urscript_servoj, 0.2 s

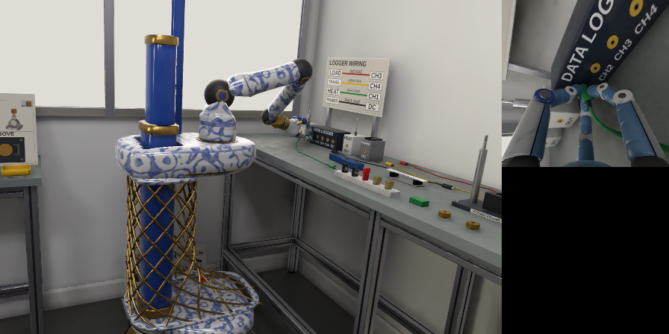R joints 11 68 53 116 25 -79 131, 630 216 891, 94 1 -35, -35 0 -94, 8, tips 0 -13 145, 9 6 144, -9 6 145. Torso joints 525. Base. Camera -533 -1438 1190, 45 86 -23, 89 -44 7
servoj([0.1927, 1.1883, 0.9228, 2.0236, 0.4387, -1.3852, 2.2832])
rq_move(241)
set_thumb([0.000, -0.013, 0.145])
set_index([0.009, 0.006, 0.144])
set_middle([-0.009, 0.006, 0.145])
set_torso([0.525])
set_base([0.000, 0.000, 0.0000])

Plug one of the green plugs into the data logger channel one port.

servoj([0.1931, 1.1901, 0.9221, 2.0176, 0.4394, -1.3805, 2.2817])
rq_move(224)
set_thumb([0.000, 0.009, 0.131])
set_index([-0.016, -0.011, 0.123])
set_middle([0.018, -0.012, 0.121])
